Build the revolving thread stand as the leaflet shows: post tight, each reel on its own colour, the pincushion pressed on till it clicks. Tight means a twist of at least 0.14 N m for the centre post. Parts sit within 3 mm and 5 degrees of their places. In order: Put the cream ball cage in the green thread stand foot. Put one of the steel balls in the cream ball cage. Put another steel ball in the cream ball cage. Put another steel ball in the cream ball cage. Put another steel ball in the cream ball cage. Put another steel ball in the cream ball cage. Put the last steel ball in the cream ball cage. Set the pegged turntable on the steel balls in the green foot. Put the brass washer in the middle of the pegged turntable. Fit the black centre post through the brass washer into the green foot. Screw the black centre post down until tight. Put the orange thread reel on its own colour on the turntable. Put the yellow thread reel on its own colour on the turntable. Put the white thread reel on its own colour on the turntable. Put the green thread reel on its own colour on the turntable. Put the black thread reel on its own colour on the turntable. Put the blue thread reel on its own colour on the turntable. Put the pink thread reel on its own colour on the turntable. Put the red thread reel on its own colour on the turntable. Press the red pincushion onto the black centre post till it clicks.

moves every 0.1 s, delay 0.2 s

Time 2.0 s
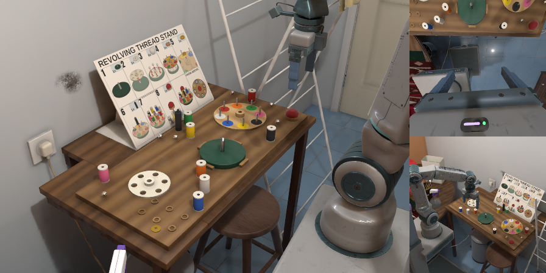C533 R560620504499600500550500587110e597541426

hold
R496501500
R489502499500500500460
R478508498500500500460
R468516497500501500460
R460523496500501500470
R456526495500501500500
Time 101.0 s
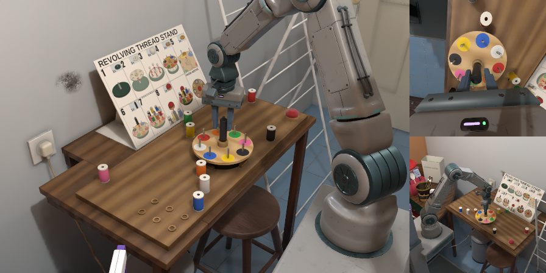C533 R513670527500600500402500520030e557556476

R500500500500493500488
R500500500500522500500
R499500500500544500500
R499500500501554500500
R499500500501555500496e484499489
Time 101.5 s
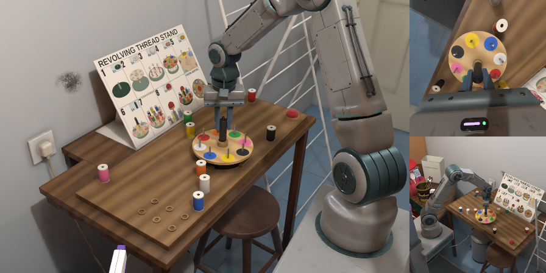C533 R513670527500600500400500505021e559556477

R499500500500555500500
R499500500500555500500
R499500500501555499500
R499500500501555499500
R499500500501555500500
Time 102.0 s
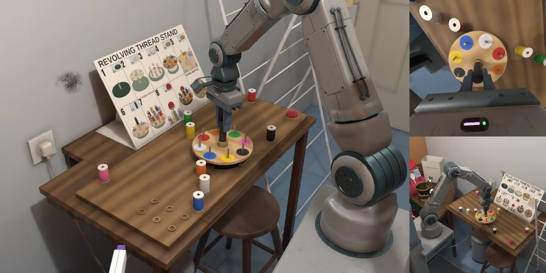C533 R513670527500600500453500588021e553555472

R499500500501555500500
R499500500500555500500
R499500500501555500500
R499500501501555500500
R499500501501555500500
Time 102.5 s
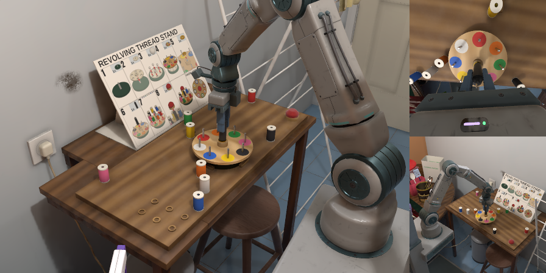C533 R513670527500600500552500585021e546556468

R500500501501555499500
R500500501501554499500
R500500501501554499500
R500500501501555499500e482506489
R500500500501555499500
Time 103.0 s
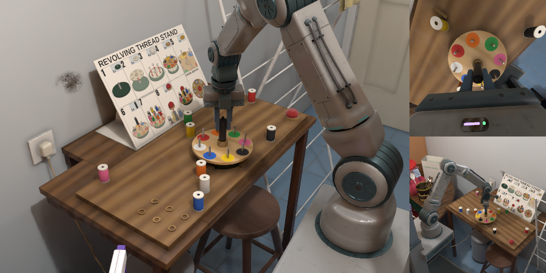C533 R513670527500600500600500499021e539557463

R501500500501555499500
R501500500501555499500
R501500500501555499500
R501500500501554499500
R501500500501554499500
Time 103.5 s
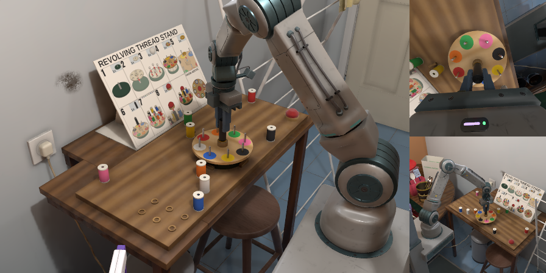C533 R512671527500600500549500413021e530561458

R501500500501555499500
R501500500501555500500
R501500500501555500500e479515488
R501500500501551499500
R500499499501531499500
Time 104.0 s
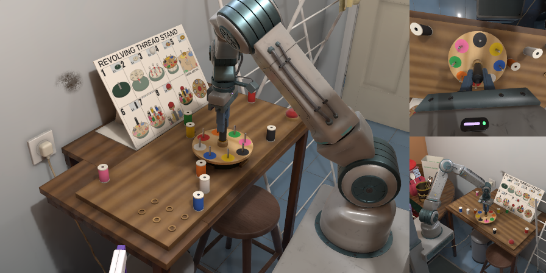C533 R513671527500600500460500409021e521566453

R500499499500511500500
R500499500500502500500
hold
hold
hold
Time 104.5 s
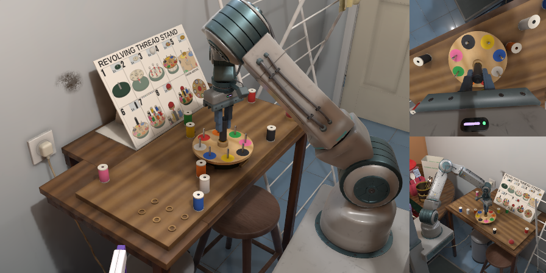C533 R513671527500600500421500439021e516570450

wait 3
R500498500500500500510
R500498500500500500509
hold
R500501500
R500501500500487500500
R500500500500465500500
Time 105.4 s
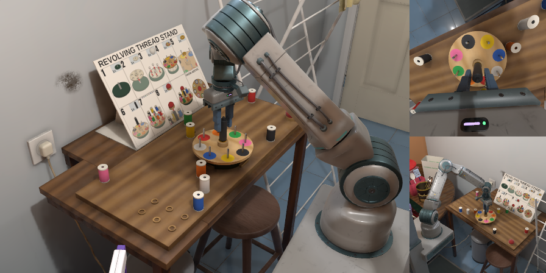C533 R513670527500600500421499438030e516570450

R501500500500451500500
R501500500500446500500
R500500500499445500500
R499499500499445500500
R500499500500446500500
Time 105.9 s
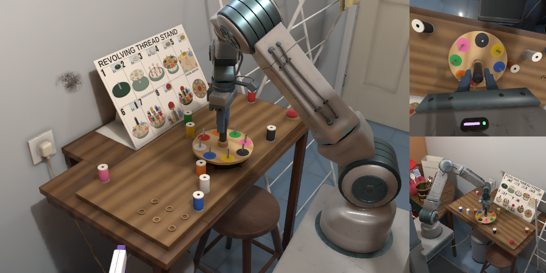C533 R513671527500600500475500403030e522565453

R500500500500446500500
R500500500499445500500
R500500501499445500500
R500500500499446500500e513495508
R500500500499446500500
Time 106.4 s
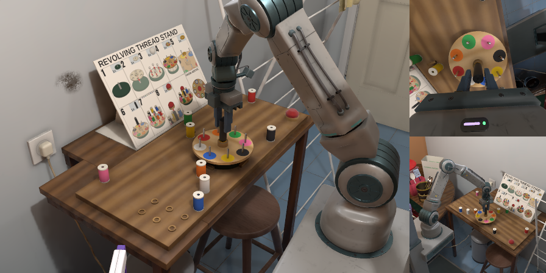C533 R513670527500600500570500429030e532560459

R499500500499445500500
R500500500499445500500
R500500500499445500500
R500500500499446500500
R500500500499446501500
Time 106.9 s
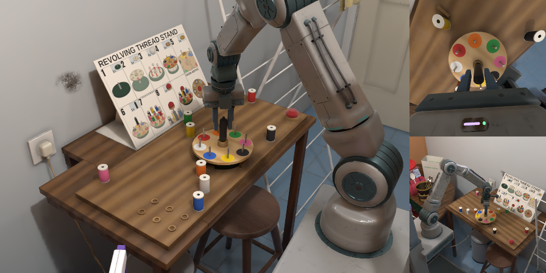C533 R513670527500600500597500524030e540557464

R500500500499445501500
R500499500500445500500
R500500500500446500500
R500500499499446500500
R500500500499445500500
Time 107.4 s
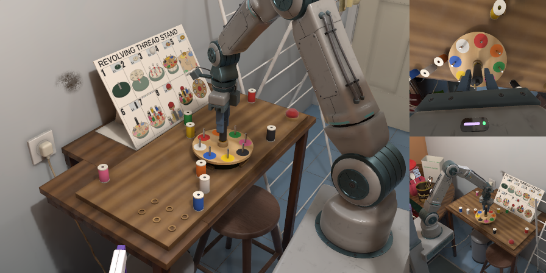C533 R513670527500600500528500596030e547556469

R500500500500445500500
R500500500500446500500e509499506
R500500500499446500500
R500500500499445500500
R500500500499445501500
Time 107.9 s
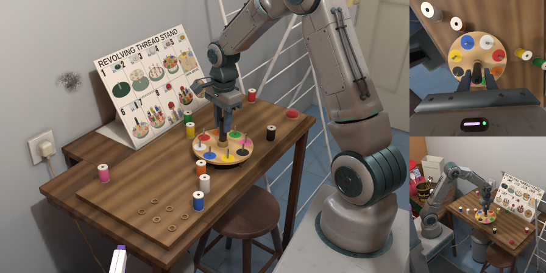C533 R513670527500600500432500574030e553555473

R500500500500446501500
R500500500500458500500
R500500500500480500500
R500500500500507500488
R500500500500534500500
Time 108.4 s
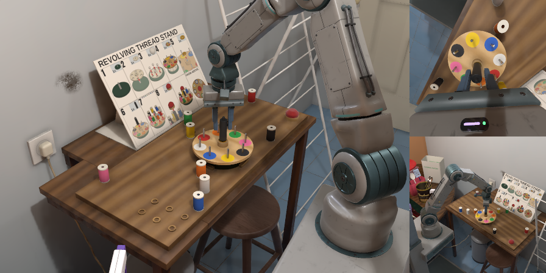C533 R513670527500600500401500486030e559556478

R499500499500550500500
R499500499501555500500
R499500499501556500496
R498500499500556500500
R498500500500555500500
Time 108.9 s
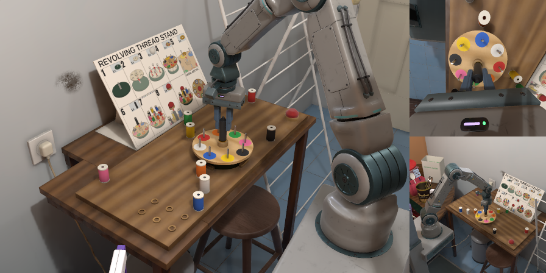C533 R513670527500600500410500544021e556555475

R498500500501555500500
R498500500501556500500
R498500500500556500500e483502489
R498500500500556500500
R498500500501556499500
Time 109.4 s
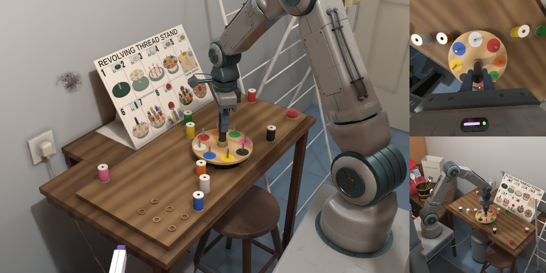C533 R513670527500600500492500600021e550555470

R499500501501547499500
R499500501501532500500
R499500501501523500500
R499500501501520500500
R499500501501519500500
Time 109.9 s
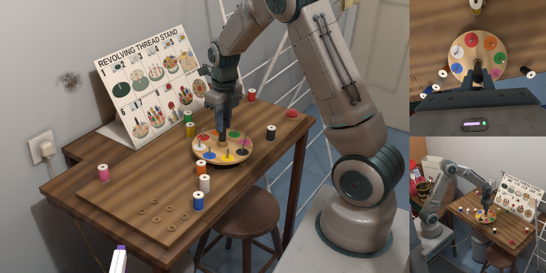C533 R513671527500600500572500570021e543556466

R499500501501518500500
R499500501501526500500
R499500501501541500500
R499500501501552500500
R500500501501555499500
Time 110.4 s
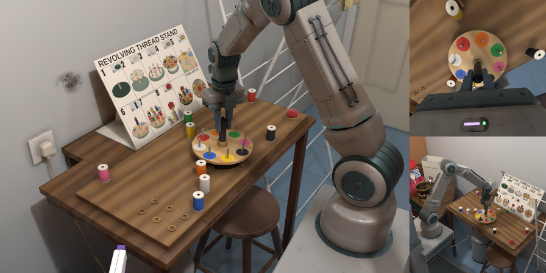C533 R513671527500600500593500536021e540557464

R500500501501555499500
R501500501501555499500
R501500501501555499500
R501500501501555499500
R501500501501555499500
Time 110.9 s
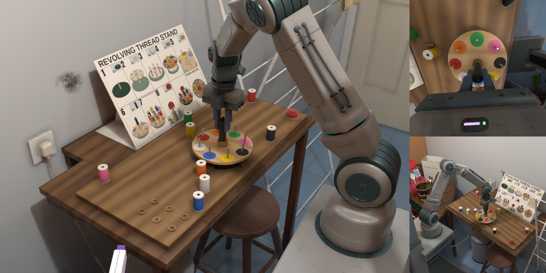C533 R512671527499600500580500441021e533559459

R501499500501555499500
R501499500501555499500
R501499500501555500500
R501499500501554500500e479514489
R501499500501554500500
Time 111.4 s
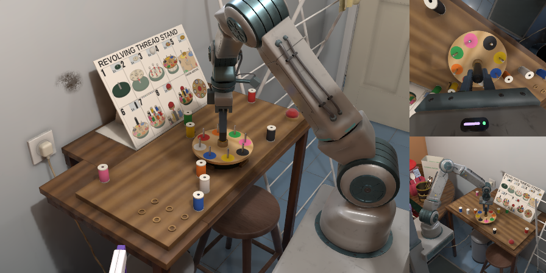C533 R512671527500600500489500401021e524564454

R500499500501542499500
R500499500500521499500
hold
hold
R500499500500499500510
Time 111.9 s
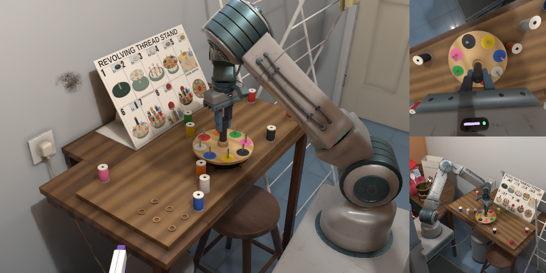C533 R513671527500600500421500438021e515571450

R500499500501499500509
R500500499500496500500
R500501499500477499500
R500500500500457499500
R501500500499447500500
